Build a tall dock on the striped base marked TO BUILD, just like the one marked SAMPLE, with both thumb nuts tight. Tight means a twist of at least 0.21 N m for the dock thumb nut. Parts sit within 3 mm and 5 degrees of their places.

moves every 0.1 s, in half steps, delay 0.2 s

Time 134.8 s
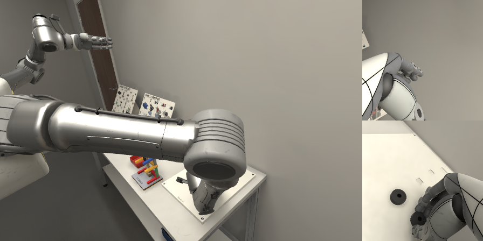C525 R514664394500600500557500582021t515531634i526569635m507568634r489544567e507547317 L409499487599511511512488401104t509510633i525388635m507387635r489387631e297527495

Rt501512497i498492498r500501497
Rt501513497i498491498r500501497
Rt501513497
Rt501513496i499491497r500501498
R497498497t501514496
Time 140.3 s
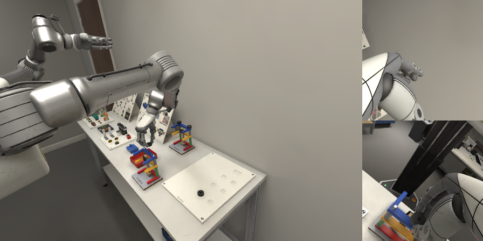C525 R444622451499600500433499426021t515531634i526568635m506567635r488546560e480527402 L409499487599511511512488401104t509510633i525388635m506387635r489387631e297527495

R470498521500464500500t498516495
R471502520500466500500t498516495
R477510514501472499500t498515496
R486522506501482499500t498515496
R494524500500490500500t498515496
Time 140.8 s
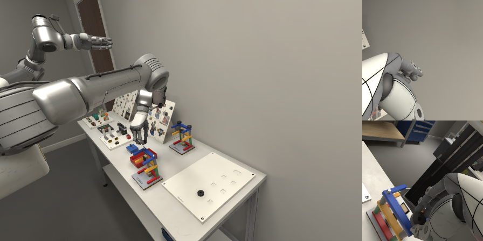C525 R436622457500600499461499408021t515531634i526568635m506567635r488546560e467529413 L409499487599510511512488401104t509510633i525388635m507387635r489387631e297527495

R499514499t498516496
R500504497t498516496
Rt498516496
Rt497516495
Rt497516495m500497499
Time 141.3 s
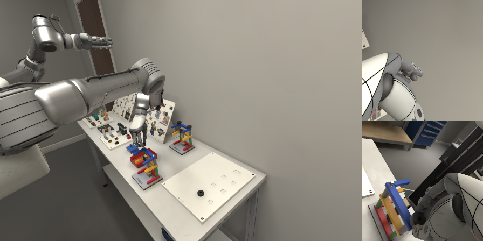C525 R435626458500600499467499406021t515531634i526568635m506567635r488546560e463533416 L409499487599511511512488401104t509510633i525388635m507387635r489387631e297527495

Rt497516495
Rt497515496
Rt497515496
R504498496t497515496
R505498494t497515496
Rt497515496
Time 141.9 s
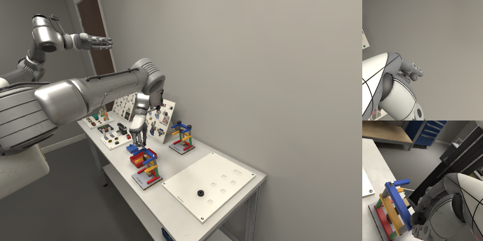C525 R435626458500600499467499406021t515531634i526568635m506567635r488546560e463533416 L409499487599511511512488401104t509510633i525388635m506387635r489387631e297527495

Rt497516496
Rt497516496
Rt497516496
R497498497506504500500t497516495
R497498497513506498500t497516495
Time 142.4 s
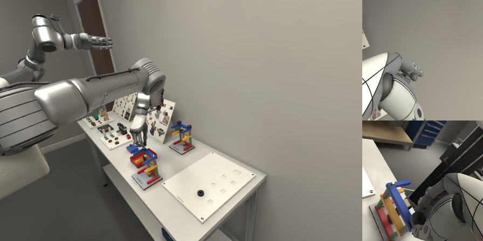C525 R436626458500600499467500406021t515531634i526568635m506567635r488546560e464533415 L409499487599510511512488401104t509510633i525388635m507387635r489387631e297527495

R500500497510506498500t497515495
R501502496t496515496
R498506496t496515496
R500506497t496515496
R500508497t496516495
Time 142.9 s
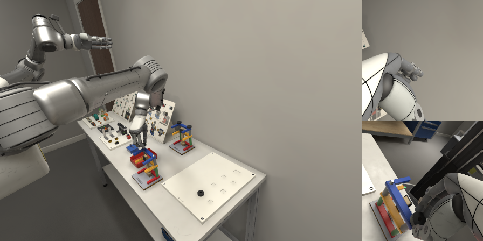C525 R435626458502600505464505407021t515531634i526568635m506567635r488546560e466531414 L409499487599511511512488401104t509510633i525388635m507387635r489387631e297527495

R500508497t496516495i499489497
R501508496t496515495
R501506496t496515496
Rt496515496
Rt496516495
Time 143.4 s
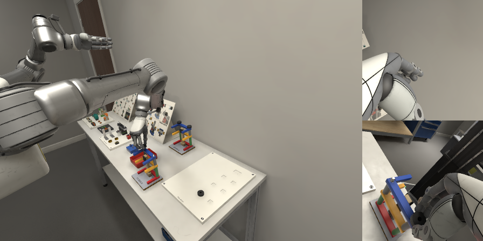C525 R435629459501600505464505407021t515530634i527568635m507567635r488546560e465533414 L409499487599511511512488401104t509510633i525388635m507387635r489387631e297527495

Rt496516495
Rt496516495
R501502496500504500500t496515496i498490497
R500502497501540499500t496513496i498491497m500498499e519506488 Le500502500
R500500497503582500500t496513496
R503500497501606501500t495512497i498492498m500499500
R503500497501612501500t495512497
